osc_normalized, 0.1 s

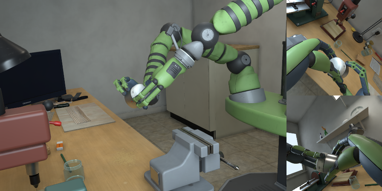R 777 97 197, 34 93 -12, 69 -16 70, 64, tips 14 -4 146, 23 74 144, 6 75 144. L 761 124 215, 37 -74 -55, -66 -63 41, 62, tips 15 -3 146, 23 -80 144, 6 -80 145. Camera 1087 916 413, -37 -90 -24, -91 40 -7

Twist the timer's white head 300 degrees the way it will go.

[0.000, 0.000, 0.000, 0.000, 0.000, 0.000, 0.17, 0.000, 0.000, 0.000, 0.000, 0.000, 0.000, 0.000, 0.000, 0.000, -0.001, 0.002, -0.008, 0.113, -0.220, -0.155, 0.21, 0.000, 0.000, 0.000, 0.000, 0.000, 0.000, 0.000, 0.000, 0.000]
